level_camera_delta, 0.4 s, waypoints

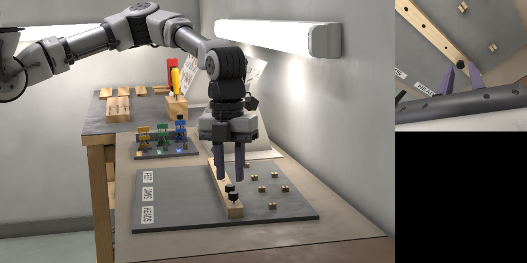R 50 326 1102, 0 100 0, 90 0 -43, 30. Base. Camera 404, -1 21 98, 100 5 0

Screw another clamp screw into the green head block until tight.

R498522501500501500500 B500500500
